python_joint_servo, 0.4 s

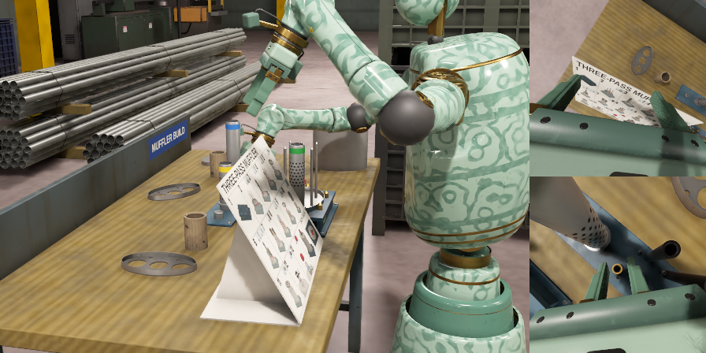R joints 62 33 -53 83 -139 81 -40, 622 -157 42, 30 40 -87, 79 -61 0, 29. L joints 105 83 -52 118 -146 136 -4, 442 449 388, 50 16 -85, 30 -95 0, 110. Torso joints 249. Base. Camera 131 1660 602, 22 -94 -28, -97 -23 -1
right.servo_j([1.077, 0.576, -0.919, 1.448, -2.421, 1.407, -0.693])
right.gripper.move(0.029)
left.servo_j([1.829, 1.448, -0.900, 2.055, -2.553, 2.368, -0.065])
left.gripper.move(0.110)
torso.move(0.249)
base.move(0.000, 0.000, 0.000)

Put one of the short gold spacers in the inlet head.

right.servo_j([1.074, 0.577, -0.922, 1.459, -2.437, 1.403, -0.673])
right.gripper.move(0.009)
